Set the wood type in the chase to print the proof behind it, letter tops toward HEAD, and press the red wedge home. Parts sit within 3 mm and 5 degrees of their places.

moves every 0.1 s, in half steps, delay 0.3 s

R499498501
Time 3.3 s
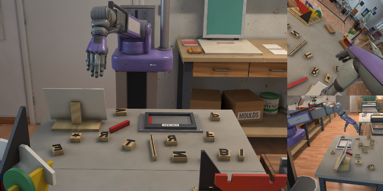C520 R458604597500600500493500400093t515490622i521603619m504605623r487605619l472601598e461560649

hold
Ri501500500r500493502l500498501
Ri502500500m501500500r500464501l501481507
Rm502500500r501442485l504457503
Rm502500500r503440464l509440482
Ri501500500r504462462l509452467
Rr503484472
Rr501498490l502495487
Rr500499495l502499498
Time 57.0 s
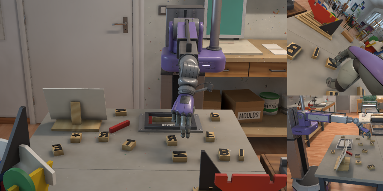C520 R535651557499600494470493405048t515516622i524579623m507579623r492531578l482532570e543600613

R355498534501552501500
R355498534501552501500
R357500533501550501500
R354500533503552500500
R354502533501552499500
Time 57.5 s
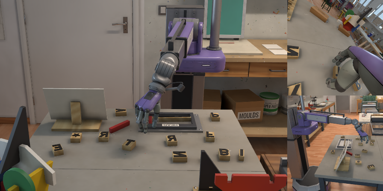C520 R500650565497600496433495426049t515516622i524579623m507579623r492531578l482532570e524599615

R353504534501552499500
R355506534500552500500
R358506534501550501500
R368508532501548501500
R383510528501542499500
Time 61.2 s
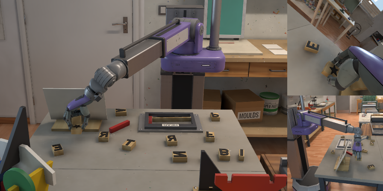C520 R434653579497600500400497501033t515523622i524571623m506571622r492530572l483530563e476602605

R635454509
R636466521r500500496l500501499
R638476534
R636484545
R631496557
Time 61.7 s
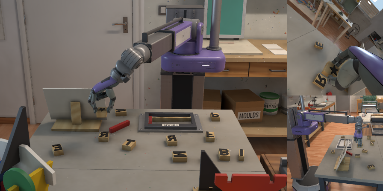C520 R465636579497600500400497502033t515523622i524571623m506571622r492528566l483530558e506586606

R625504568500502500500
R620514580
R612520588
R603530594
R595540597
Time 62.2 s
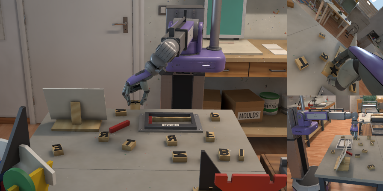C520 R497634591496600499400496502033t515523622i524571623m506571622r492528565l483531557e534585621

R582552594t501521494r499501498l501500500
R568562583
R546564562
R528560540
R512544522501502499500
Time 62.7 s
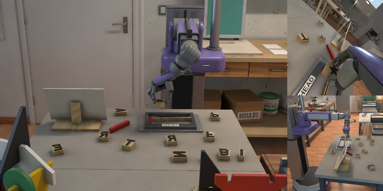C520 R518641611496600499400496503033t515523622i524571623m506571622r492528565l483531557e550592639

R503522508
hold
hold
hold
B498504500
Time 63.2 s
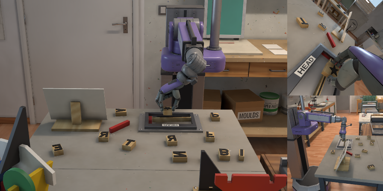C520 R525653620496600500400496503033t514523622i524570623m506571622r492529564l483531557e555601648

B494514500
B488527500
R506498503500500500500 B483537500
B481539500
B483535500
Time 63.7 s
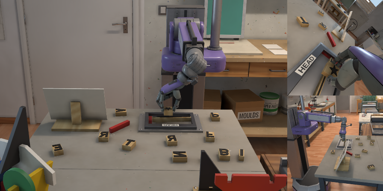C520 R528654621497600500400497503033t514523622i524570623m506571622r492529564l483531557e561601650

B489524500
B496511500
R493500499
hold
hold
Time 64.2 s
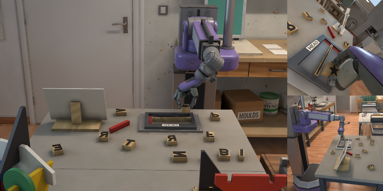C520 R547653628497600500400497503033t514523622i524570623m506571622r492529564l483531557e576601655

hold
hold
hold
R497516503499502499500
R496530504
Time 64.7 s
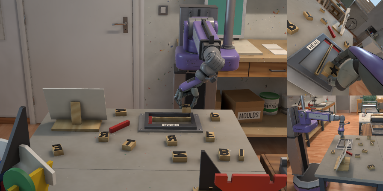C520 R546653628497600500400497503033t514523622i524570623m506571622r492529564l483531557e576601655

R497530500497502500500
R497518494
R498512493
R498512496
R501512501t503522494
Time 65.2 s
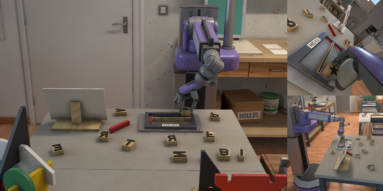C520 R546658628497600499400497504033t514523622i524570623m506571622r492529564l483531557e576604656

R503510503
R501508501
R500504500
hold
hold
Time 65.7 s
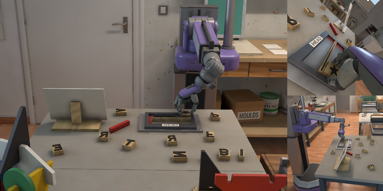C520 R547661627497600499400497505033t515523622i524570623m506570622r492529564l483531557e576607655

Rt501511497i499494499m500494498r500500499l500500501
Rt500499500i500499500m500499500r500500499l499500500
Ri500501500m500501500r499500500l501500500
Rr499500500l501500500
Rt500499500i500501500m500501500r500500501
Ri500501500m500501500r501500500
Rt500497500i500503500m500503500
Rr500500499
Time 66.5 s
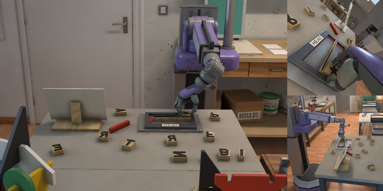C520 R547661627497600499400497505036t515521622i524572623m507572623r492529565l483531556e576608655

Rt500496500i500501500m500501500
hold
R499498501i500499500m500499500
R499490501501500499500
R493480493
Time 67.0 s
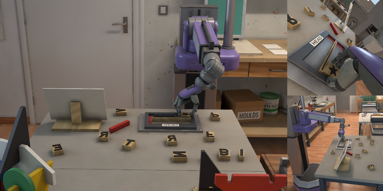C520 R547662627497600499400497505041t514519622i524575623m507575623r492529565l483531556e576608655

R480468481t500501500r499501506l500499505
R456466459i500501500m500501500r499501507l500500508
R430472434t501502500r499501504l500500506
R408480417r500501503l500502508
R397484411r500501503
R390486413r500501503l500501505
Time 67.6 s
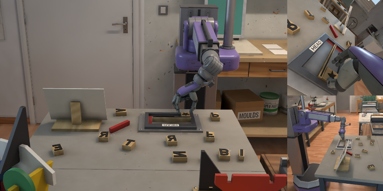C520 R543657623498600500400498505042t514518622i524574623m507574623r492529570l483530561e573604651

R386486417r500501503l500501503
R380490423499498501500r500500502
R376492430r500500502l500501502
R372492437l500501502
R370494446
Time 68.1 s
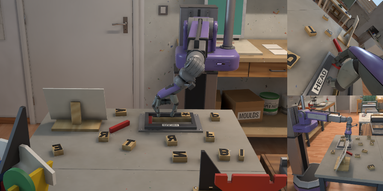C520 R516652600498600500400498505041t515519622i524575623m507575623r492531576l482532568e548600626

R364496455
R363498465
R366502473
R379506483
R401510489
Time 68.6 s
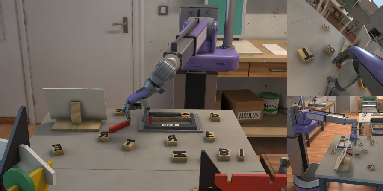C520 R485651586498600500400498504041t515519622i524575623m507575623r492531578l482532570e520600611

R426512494
R455512499
R479506502501500501500
hold
hold
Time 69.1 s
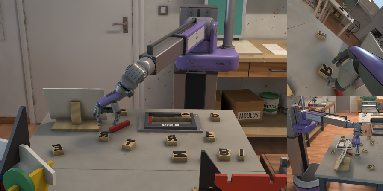C520 R460654582498600500400498504041t515519622i524575623m507575623r492531578l482533570e500602607

hold
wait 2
R501498501
hold
hold
R504514498497498500500t500497500i500504500m500504500
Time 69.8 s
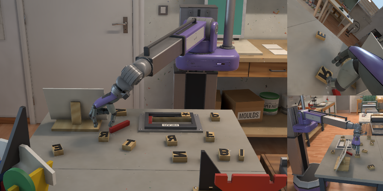C520 R459654582498600501400498504041t515519622i524575623m507575623r492531578l482533570e499603607

R506532497t500496500
R504544498
R501544501500498500500
R500534503
R500522503
R500510503
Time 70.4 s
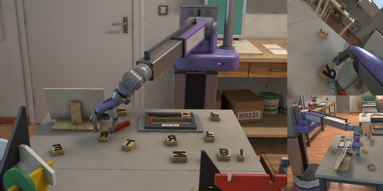C520 R460661581498600500400498503048t515516622i524579623m507579623r492531578l482533570e500607607

hold
R501498501
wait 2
Rt500503500i500496500m500497500
Rt500507500i500493500m500493500
Rt500510500i500490500m500490500
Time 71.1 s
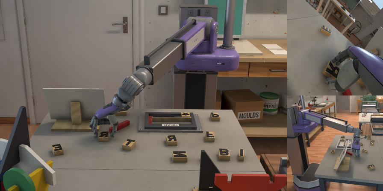C520 R460665581498600500400498502049t515516622i524579623m507579623r492531578l482533570e500612607

R500498503t500509500i500495500m500495500
Rt500497500
Rt501506498i499496499m499496498r500500499l501500500
Rt501515495i498491498m499492497r500499496l501499497
Rt502523493i498489498m499490497
R501482501r500499496l502499496
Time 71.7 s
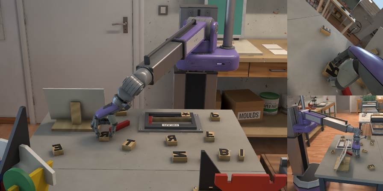C520 R460665581498600500400498502036t515521622i524572623m507572623r492531578l482533570e500612607

R500454503i499488498m500489497r500499496l502500496
R511440505500484500500r500499496l502500496
R530448512500454500500r500499496l501499496
R549464518500426500500r500499496l500499496
R557476524500412500500
